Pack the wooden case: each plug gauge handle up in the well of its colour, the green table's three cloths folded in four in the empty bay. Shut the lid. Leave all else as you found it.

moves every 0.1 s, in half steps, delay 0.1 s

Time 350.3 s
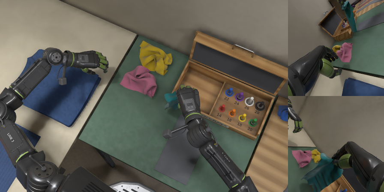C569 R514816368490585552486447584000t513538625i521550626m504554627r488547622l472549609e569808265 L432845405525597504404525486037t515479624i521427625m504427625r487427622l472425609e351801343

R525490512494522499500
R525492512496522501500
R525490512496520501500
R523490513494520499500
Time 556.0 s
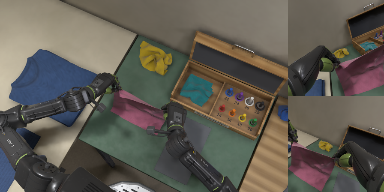C569 R499834359467587538534474590000t512549623i522551626m504553627r487547622l473549609e558827267 L455834381543589510458530414000t512457624i522451625m503448627r487453622l472451609e349811337

R506526520503502498500 L507528524504500499500
R506528520 L507528522503498498500
R506528520503502501500 L506530523
R508526519503502501500 L507530522502498499500
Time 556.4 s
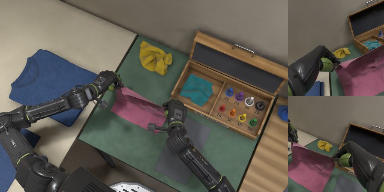C569 R501841364468586539535472589000t512549623i522551626m504553627r487547622l473549609e556830267 L456841387544589512459532415000t512457624i522451625m503448627r487453622l472451609e351815337

R507528517504500499500 L507530522504498499500
R507530514 L508530519
R507530514503502501500e494508499 L508532519502500499500
R506528515 L508532519502500499500
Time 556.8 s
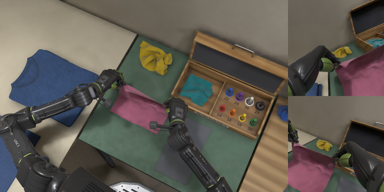C569 R502847368469586541535470589000t512549623i522551626m504553627r487547622l473549609e554832267 L458848392545588514459534415000t512457624i522451625m503448627r487453622l472451609e354820337

R506524515502502499500 L507528517e512512504
R506522513 L505522514503498498500e511510502
R505516507503500501500 L504516509
R504510502503500501500 L503512505
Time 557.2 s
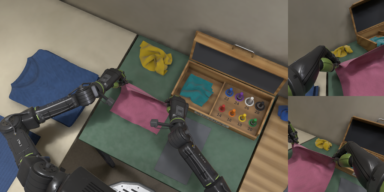C569 R503853372469585542536469588000t512549623i522551626m504553627r487547622l473549609e553834267 L459855396545588515460535415000t512457624i522451625m503448627r487453622l472451609e357823337

R503504501
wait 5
R502496496
L500496500
hold
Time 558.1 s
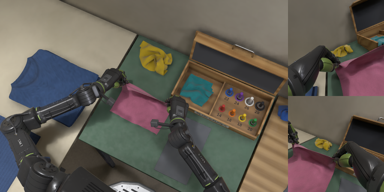C569 R503854373469585543536469588000t512549623i522551626m504553627r487547622l473549609e552835267 L460856397546588515460535415000t512457624i522451625m503448627r487453622l472451609e357824337

hold
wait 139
R497498492 L497498492
R493502486 L495500486
R490504478502502499500 L491502480502500499500
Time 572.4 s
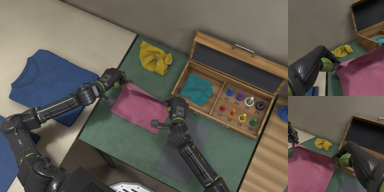C569 R503854372469585543536468588000t512549623i522551626m504553627r487547622l473549609e552835267 L460856397546588515460535415000t512457624i522451625m503448627r487453622l472451609e357824337

R488508472 L489504476503498498500
R483510468503500501500 L485506471
R481512465504500499500 L483508468503500501500
R482514464503502498500 L485510467504500499500
